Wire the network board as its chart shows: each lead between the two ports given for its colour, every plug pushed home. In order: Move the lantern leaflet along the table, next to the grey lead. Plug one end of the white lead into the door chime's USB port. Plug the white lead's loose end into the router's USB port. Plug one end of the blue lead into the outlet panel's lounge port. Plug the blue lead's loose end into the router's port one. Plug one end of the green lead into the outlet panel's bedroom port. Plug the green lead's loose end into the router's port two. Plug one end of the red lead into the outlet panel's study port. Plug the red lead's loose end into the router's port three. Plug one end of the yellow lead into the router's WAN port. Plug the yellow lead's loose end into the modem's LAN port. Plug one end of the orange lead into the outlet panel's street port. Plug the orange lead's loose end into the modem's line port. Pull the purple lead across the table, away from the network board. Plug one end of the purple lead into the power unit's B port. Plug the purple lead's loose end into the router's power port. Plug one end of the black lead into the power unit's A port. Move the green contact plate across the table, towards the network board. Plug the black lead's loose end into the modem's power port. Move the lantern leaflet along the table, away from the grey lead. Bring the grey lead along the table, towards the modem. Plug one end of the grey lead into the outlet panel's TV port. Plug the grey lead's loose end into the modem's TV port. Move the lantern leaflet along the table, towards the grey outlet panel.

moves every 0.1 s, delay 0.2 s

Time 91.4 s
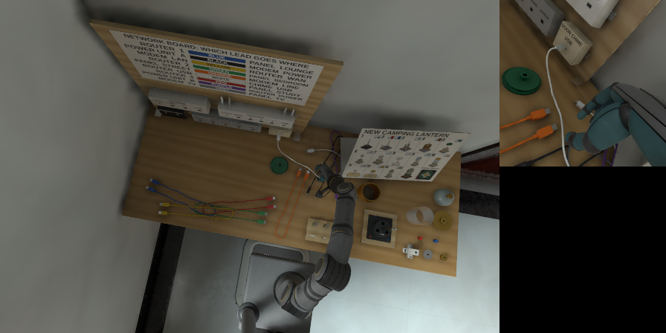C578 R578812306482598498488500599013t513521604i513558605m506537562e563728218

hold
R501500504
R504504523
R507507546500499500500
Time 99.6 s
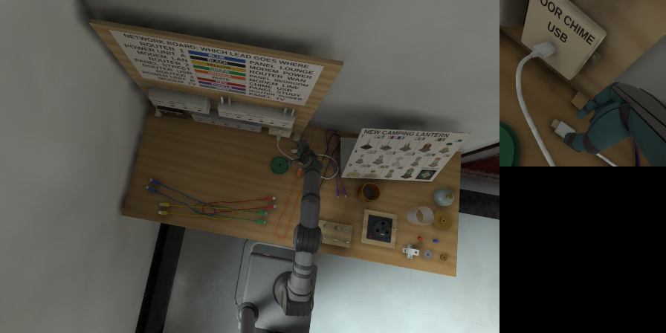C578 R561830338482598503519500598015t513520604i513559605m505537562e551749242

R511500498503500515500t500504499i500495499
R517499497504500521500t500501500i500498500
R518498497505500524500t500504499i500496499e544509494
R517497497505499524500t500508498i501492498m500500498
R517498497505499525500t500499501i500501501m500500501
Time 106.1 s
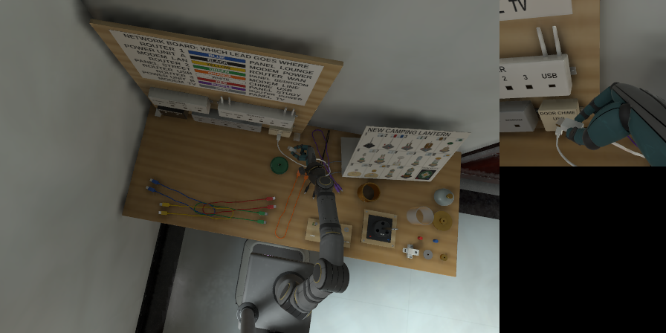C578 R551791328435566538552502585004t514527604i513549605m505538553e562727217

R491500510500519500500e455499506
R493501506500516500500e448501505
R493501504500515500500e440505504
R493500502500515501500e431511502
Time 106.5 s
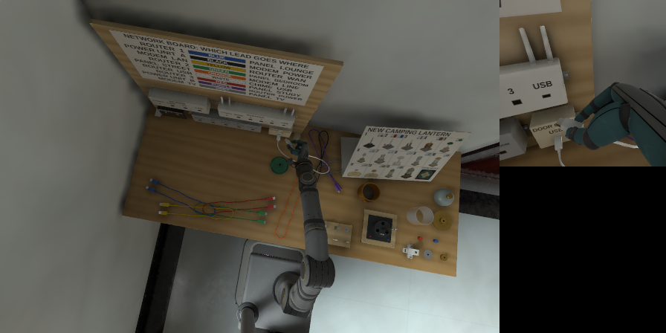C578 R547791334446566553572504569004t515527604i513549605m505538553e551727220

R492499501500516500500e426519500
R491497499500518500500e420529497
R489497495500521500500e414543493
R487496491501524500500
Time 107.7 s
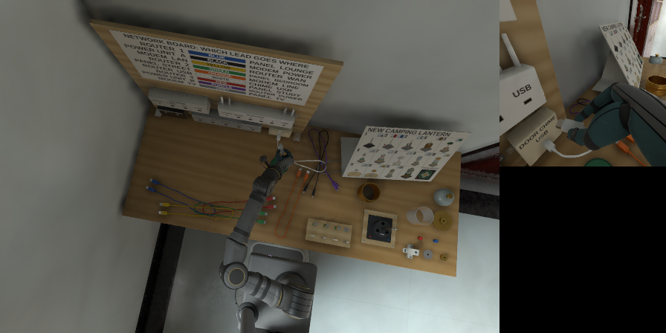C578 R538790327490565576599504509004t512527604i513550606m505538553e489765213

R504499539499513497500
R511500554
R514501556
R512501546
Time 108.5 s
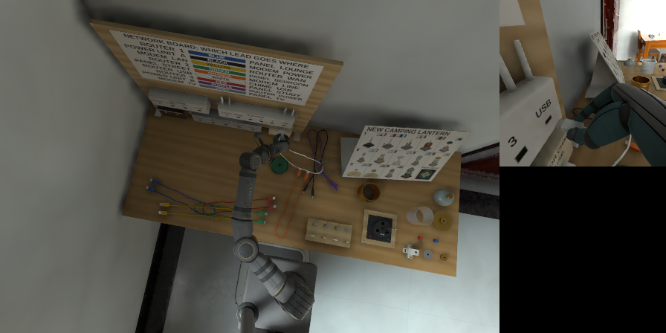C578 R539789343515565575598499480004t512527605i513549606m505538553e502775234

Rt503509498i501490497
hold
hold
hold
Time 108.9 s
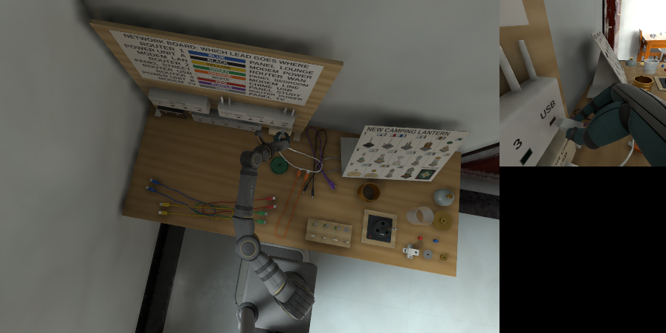C578 R539789344515564575598500481005t514526605i514550606m505538553e503775235

hold
R502500500
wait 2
R500502502500502500500
R499503503500505500500
hold
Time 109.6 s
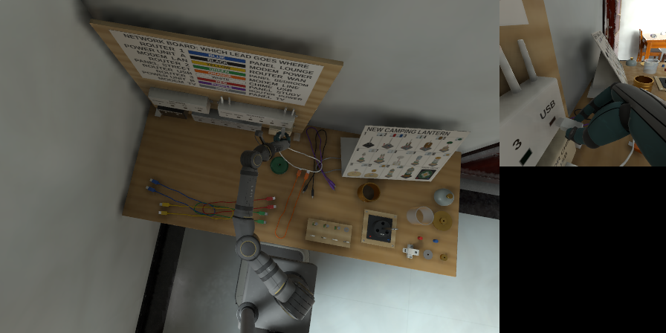C578 R539789344515564575598500481005t514526605i513550606m505538553e503775235

hold
R501500500
hold
hold
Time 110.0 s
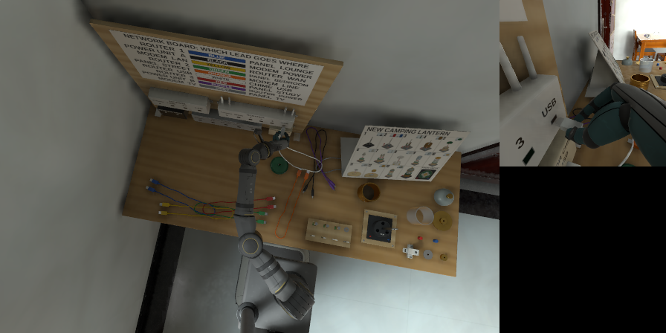C578 R539790345518564574597500477005t514526605i513550606m505538553e505775237

R501499502
R502498503
R502498504
R503498504
R502498503
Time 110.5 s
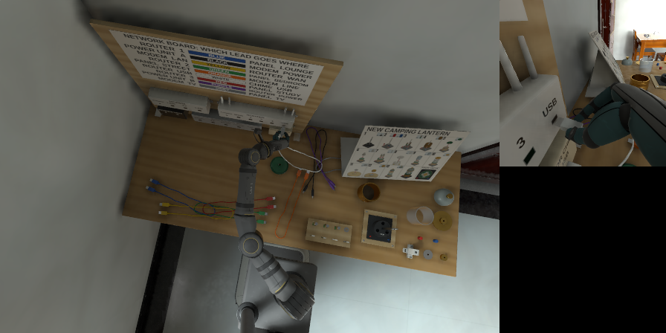C578 R539790345518564574597500477005t514526605i513550606m505538553e506775238

R502498503
R502498502
R502498502t502510497i502489496
R502497502t502512496i502487495
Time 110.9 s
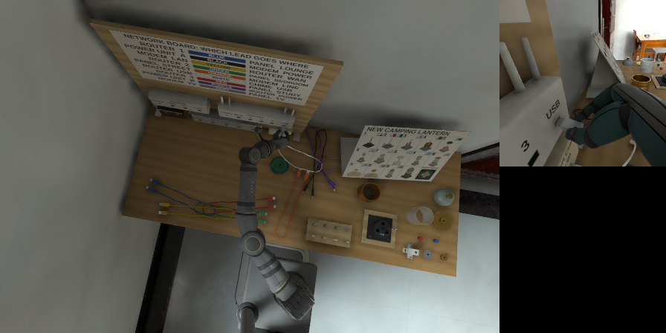C578 R539789346518565574597500477005t514526605i513550606m505538553e507775239

R502497503t502514495i502485494
Rt502516494i502483493
Rt503517494i503482493
Rt504519493i504480491
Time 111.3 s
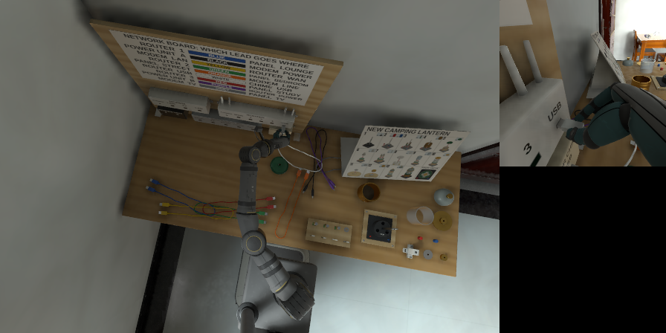C578 R539788347518565574597500477005t513527605i513550606m505538553e508775239

hold
hold
Rt505527488i505473486
Rt506530485i507470483
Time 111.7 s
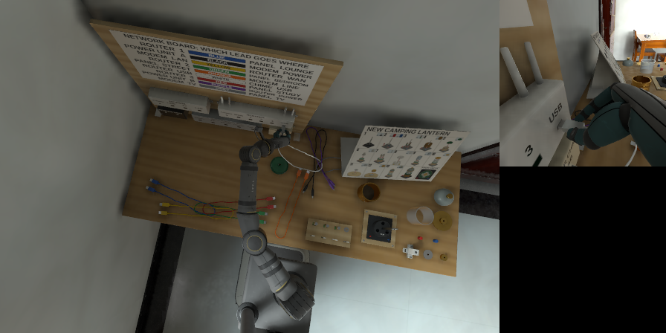C578 R539788347518565574597500477004t513527604i513549605m505538553e509774240

R502501503
R502501504
R502501506
R502501507
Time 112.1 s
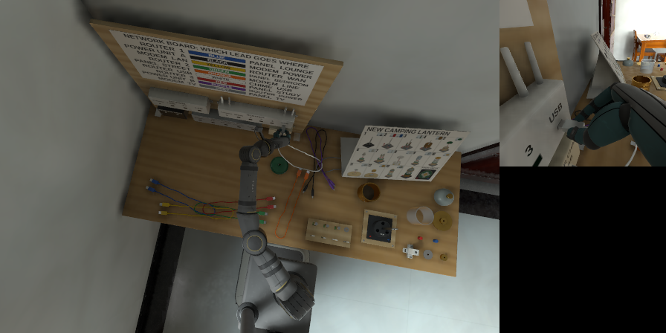C578 R539788347518565574597500477003t513528604i513549605m505538553e509774240

R501502508
R501502508
R501503509
R502503509
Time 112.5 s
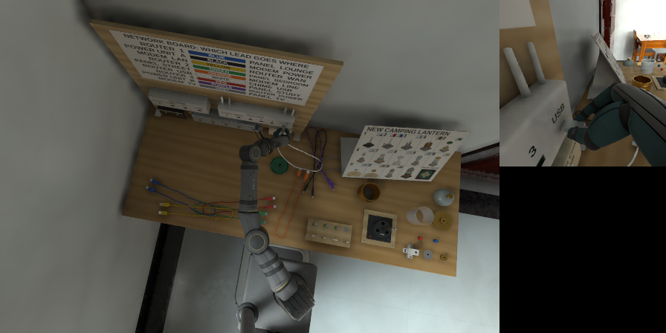C578 R539788348518564574597500476003t513528604i513550605m505538553e511774241

R502503508
hold
hold
hold
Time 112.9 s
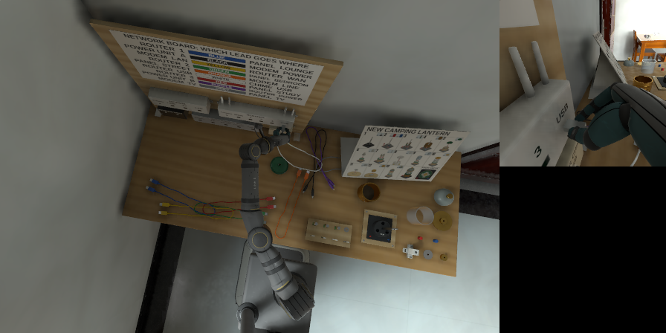C578 R539788349519565574597500476003t512528604i513550606m505538553e514774243

R502501502t505522491i505476488
R503500500500500500500t502508498i502491497
R503499500t500499500i500501500
R503499499t500499500i500501500
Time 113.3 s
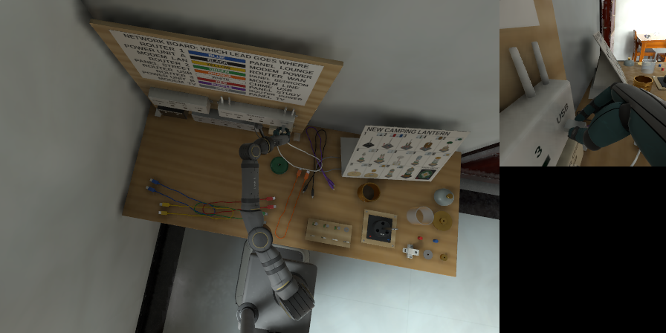C578 R539788349518564574597500476003t512528604i513550606m505538553e514774243

R501496492t500499500i499502500
R499492481t501499500i500502500
R496485467t501496500i500506500m500500501e461499470
R493480457t501495500m500500502
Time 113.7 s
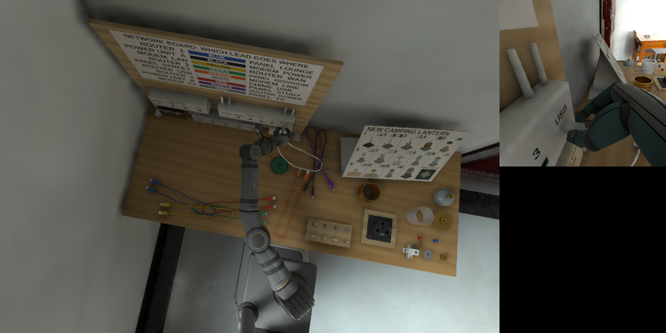C578 R540788348518564574597500476008t512525604i513552606m505538553e512774242

R492477452t501497500m500499506
R493477454t500499500m500500505
R496483467m500499504
R498491482m500500502
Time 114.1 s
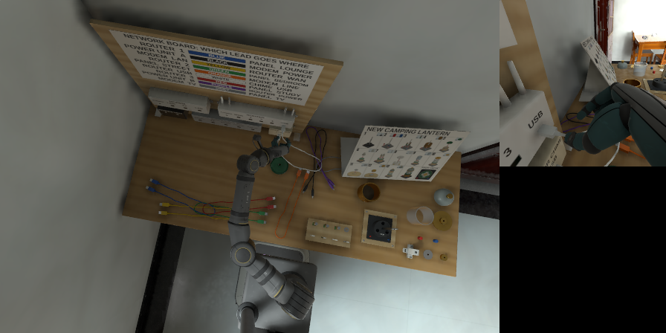C578 R537781335518564574597500477014t513521604i513558606m505537557e498773230

Rm500500502
R501499499m500500502
hold
Rm500500502
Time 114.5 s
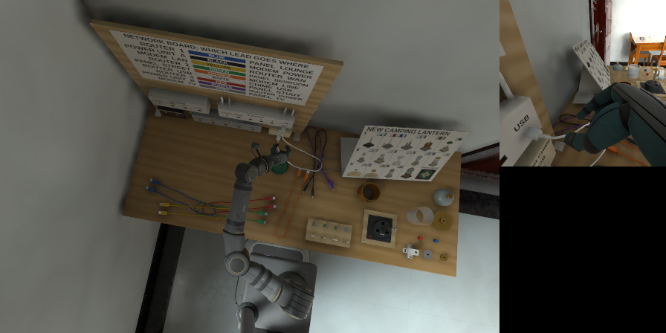C578 R536778328518564574597500476014t513521604i513558606m505537560e493771223

Re501492500
Re502480496
Re505467493
Re508462492
Re513460494
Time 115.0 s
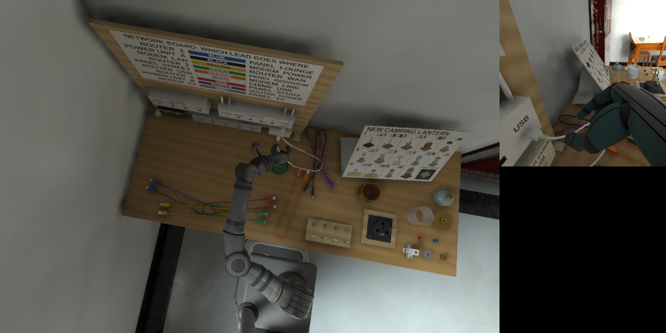C578 R536778328519565574597500476014t513521604i513558606m505537562e493769222

Re516461495
Re520462497
Re522465499
Re525468501
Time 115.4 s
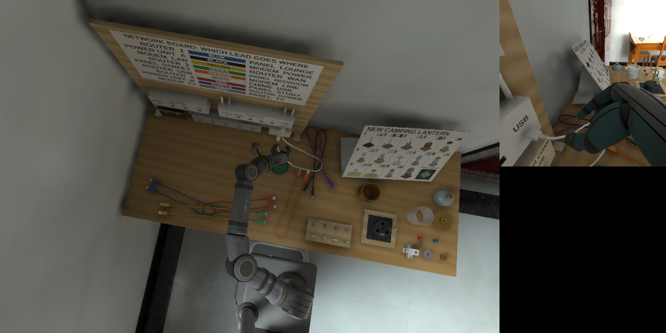C578 R536778328519565574597499476014t513521604i513558606m505537562e497756220

Re527470503
Re529473504
R501499500e530476506
Re531480507
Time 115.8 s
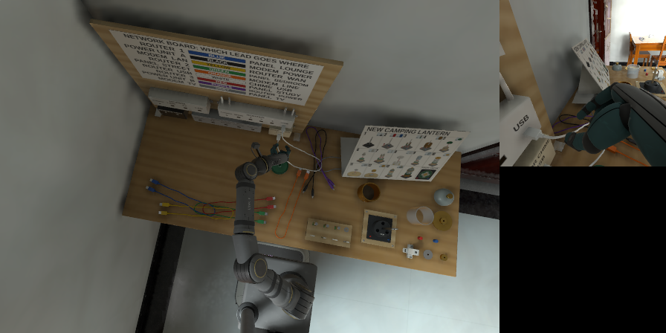C578 R536778328519565574597499476014t513521604i513558606m505537562e504745220

Re531483508
Re531486509
Re530488509
hold
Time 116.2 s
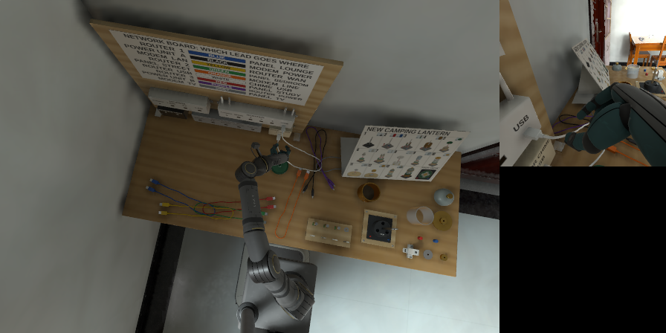C578 R536778328519564574597499476014t513521604i513558606m505537562e514738222

hold
hold
hold
hold
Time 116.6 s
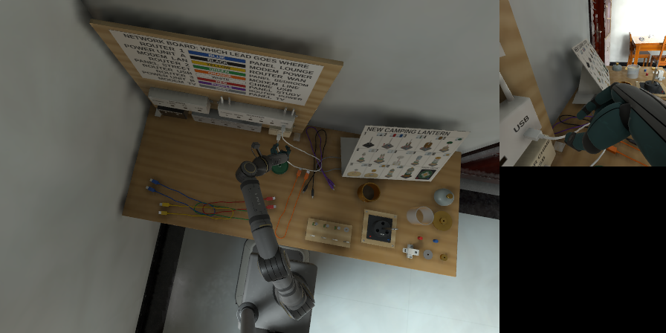C578 R536778328519564574597499476014t513521604i513558606m505537562e522735224

R498497486
R496494472
R493491460
R494492460
R496495472
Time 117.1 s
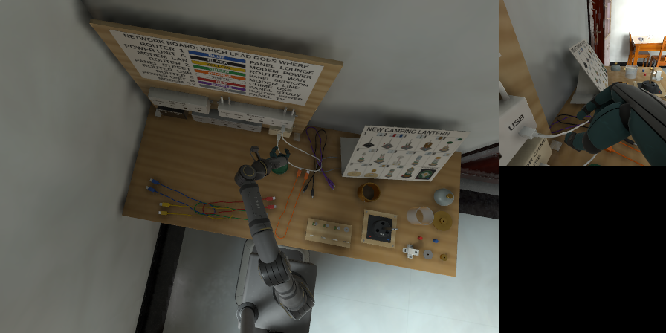C578 R535777323518564574597500476014t513521604i513558606m505537562e522732221

hold
hold
hold
R501500500
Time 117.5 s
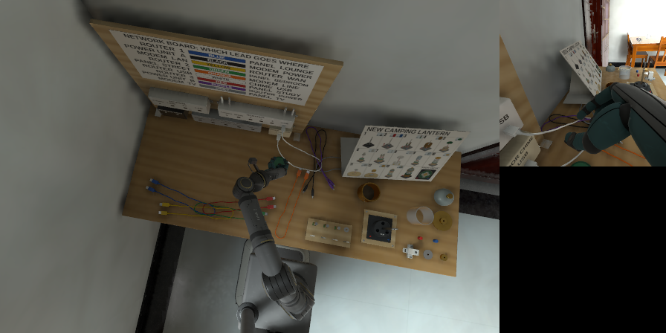C578 R533775314518564574597500476014t513521604i513558606m505537562e525727213

hold
R501501500499499500500
R498506499496497502500
R492516497492493504500
R484529493486488507500
R474541488480481510500
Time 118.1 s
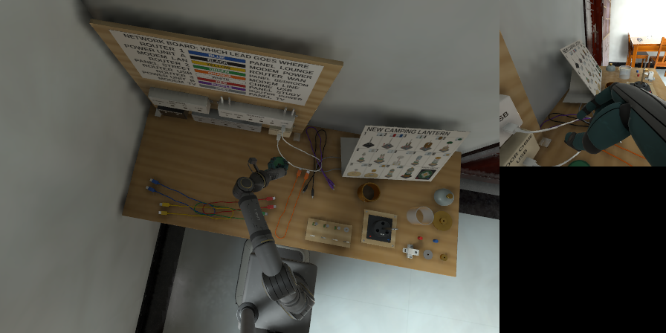C578 R533777314517566573598500478014t513521604i513558606m505537562e525727213

R464550482475474514500
R453555475473468517500e508494494
R444556468474462520500e508494492
R436551461478458522500e508493490
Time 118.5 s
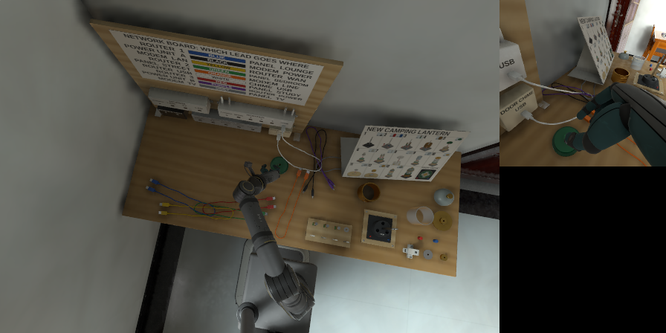C578 R523791309494582557600509499014t512521604i513558606m505537562e527726212

R433543457483455524500e511493489
R433532456491455525500e512493488
R438521458499457524500e512493488
R446510462507462522500e512493487
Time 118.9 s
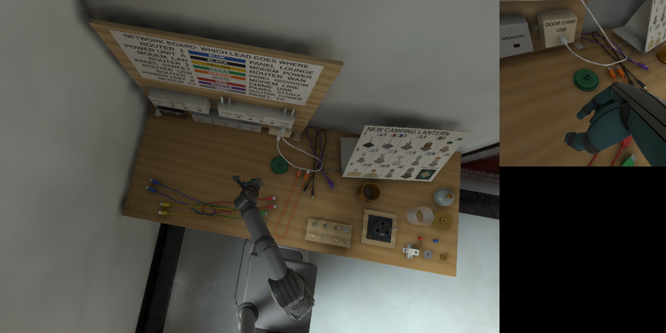C578 R500808296453585523585536538014t512521604i513558606m505537562e529724210

R459503467514468517500e512493487
R473499474520475512500e512493487
R488498480523481505500
R502498485524487499500e510495487
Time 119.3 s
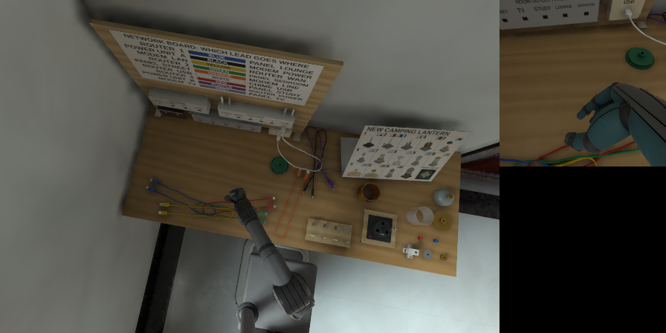C578 R482812283429571504551547572014t512521604i513558606m505537562e533721205

R512500488523493493500e509496488
R521502491521497489500
R526504493518500486500
R527505494514501486500
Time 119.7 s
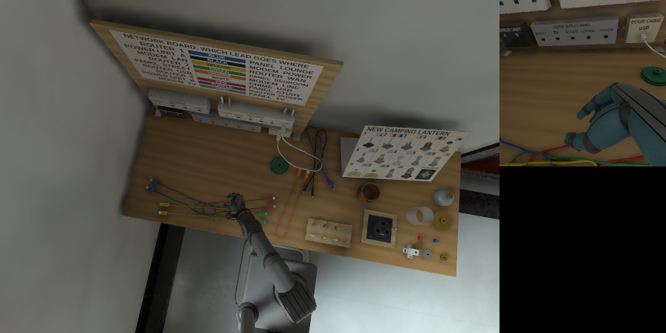C578 R481811278429569512540525588014t512521604i513558606m505537562e536720201

R525505494510502487500
R520504496507502490500
R513502497504501493500
hold
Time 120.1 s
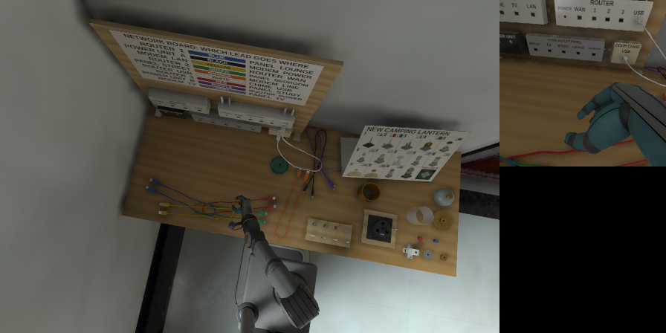C578 R490813276441577524543504590014t512521604i513558606m505537562e538719198

hold
hold
hold
R501500501 B499506500
B496519500
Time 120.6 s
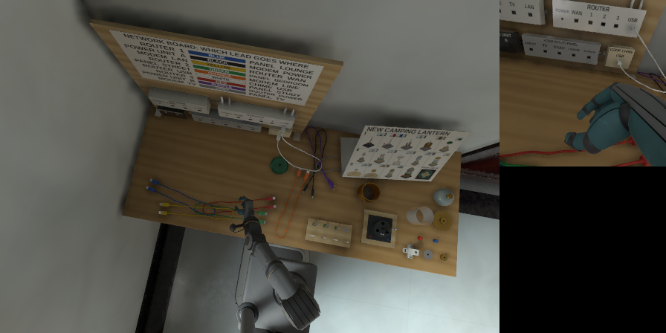C578 R493813276445579527543500590014t512521604i513558606m505537562e538718197

B493536500
B491549500
B490557499
B489559499
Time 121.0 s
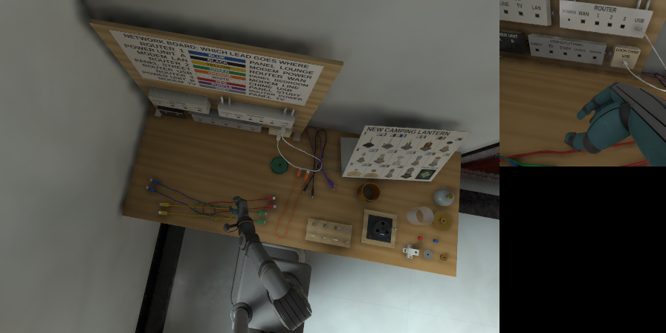C578 R484813276444579527543500590014t512521604i513558606m505537562e531719197

B490556499
B492546500
B494531500
B497516500
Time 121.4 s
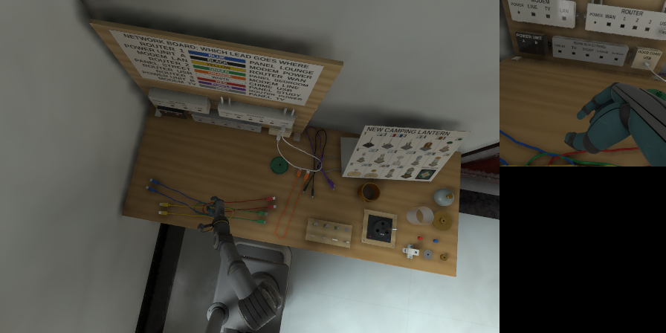C578 R463814276445579527544500590014t512521604i513558606m505537562e508719197

B499513500
B500524500
B500540500
B500550499
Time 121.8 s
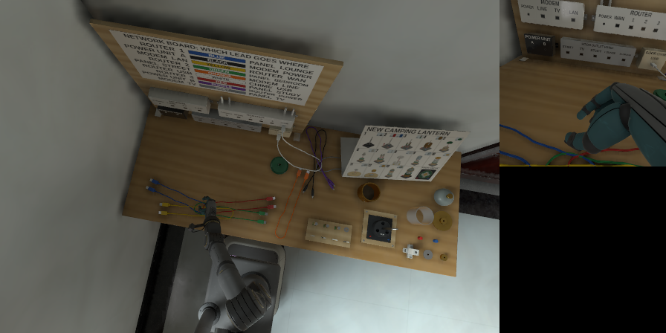C578 R454813276444579527544500590014t512521604i513558606m505537562e499718197

B500550499
B500541500
B500526500
hold
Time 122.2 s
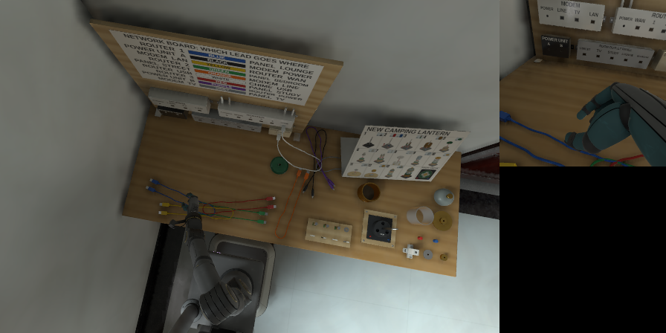C578 R434814280445579527544500590014t512521604i513558606m505537562e482719201

hold
hold
hold
hold
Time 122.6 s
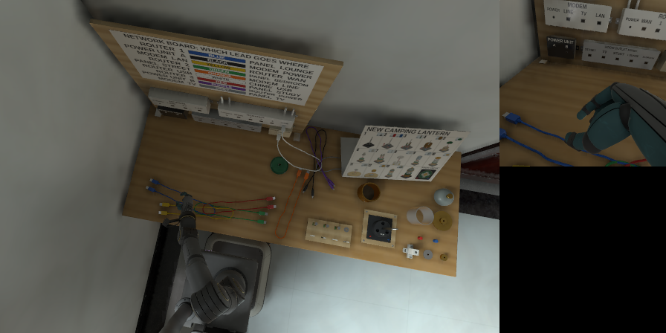C578 R431813281445579527544500590014t512521604i513558606m505537562e476718202

hold
hold
R487503511502500504500
R473506521504500508500
R460509530505500511500
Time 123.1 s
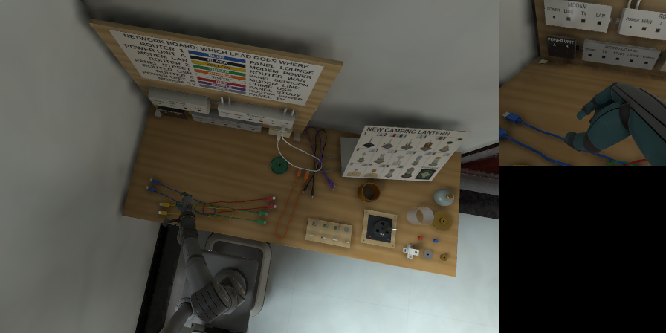C578 R430814281445579527544500590014t512521604i513558606m505537562e475719202

R457509532505500512500
R460508530505500512500
R465507527505500510500
R477504518504500507500
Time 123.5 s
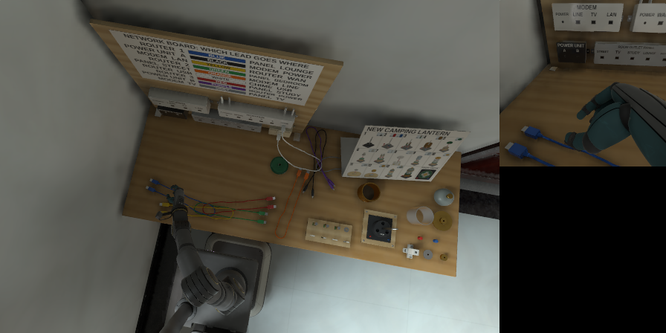C578 R418816290436571531544500590014t512521604i513558606m505537562e468722212

R488502509
hold
hold
hold
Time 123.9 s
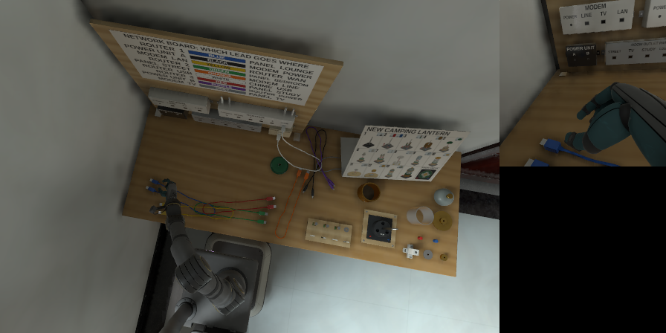C578 R410818296431565533544500590014t512521604i513558606m505537562e462727219

R493511505
R484522509500499500500
R476532512500498500500
R474534513
R477532511500498501500
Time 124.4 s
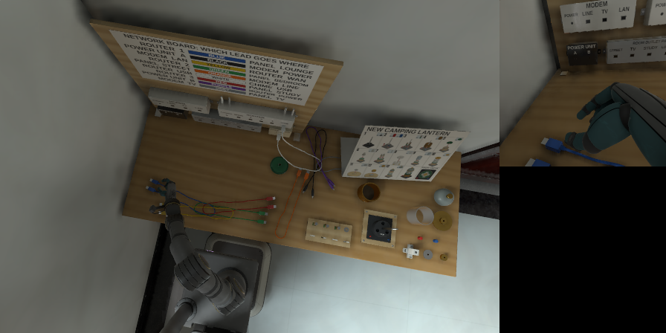C578 R408820297431564533544500590014t512521604i513558606m505537562e460729222

R481530510
R488525506
R493519504
R498511501
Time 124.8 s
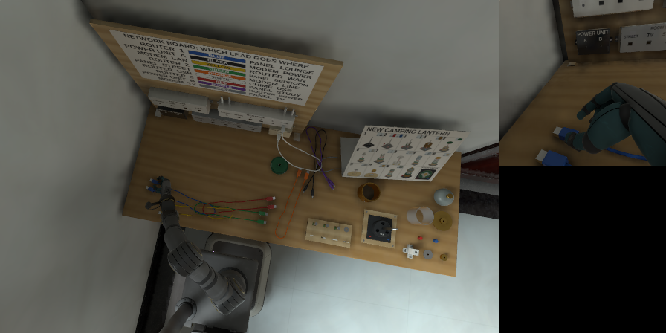C578 R399832301430564532541500591014t512521604i513558606m505537562e453739230

hold
R501501500
hold
hold
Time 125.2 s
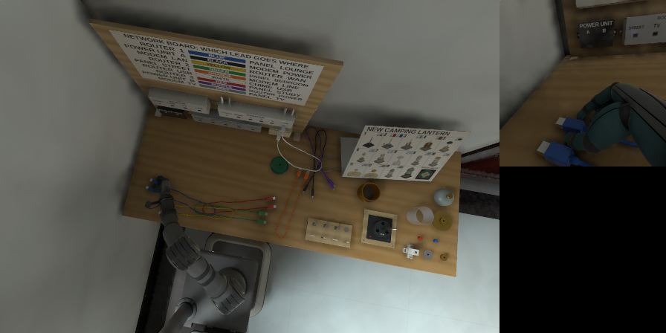C578 R398837302430564532541500591014t512521604i513558606m505537562e451743232

Rt500505500i500493499
hold
Ri500494500
Rt500504500i500496500
Rt500502499i500498499
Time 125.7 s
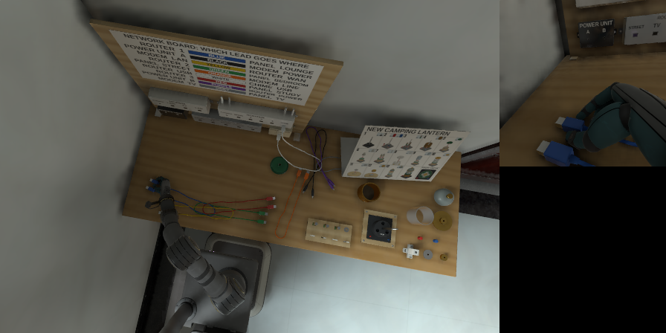C578 R398837302430564532541500591008t513524604i513553605m505537562e451743232

Rt501509497i502491496m500500499
Rt502516494i503484493m500500497
Rt502518493i503483493
Rm500500497
